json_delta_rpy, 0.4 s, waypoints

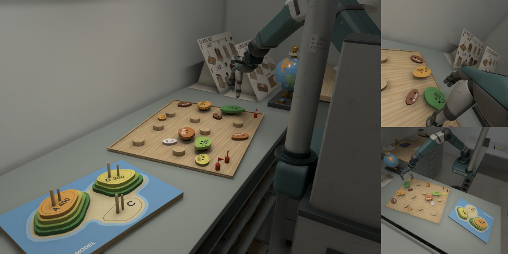R 499 556 129, -8 11 -99, 77 64 1, 88, tips 15 -5 124, 21 98 125, 4 98 125. Base. Camera -733 58 541, 80 45 -40, 50 -86 3

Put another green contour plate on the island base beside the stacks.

{"arm": {"position": {"x": -0.6, "y": -0.1, "z": 0.4}, "grip": 0.92, "thumb": {"thumb_x": 0.0, "thumb_y": -0.7, "thumb_z": 0.1}, "index": {"index_x": 0.0, "index_y": 0.4, "index_z": 0.1}, "middle": {"middle_x": 0.0, "middle_y": -0.4, "middle_z": 0.0}}, "base": {"forward": 57.5, "left": 0.0, "turn_left": 0.0}}
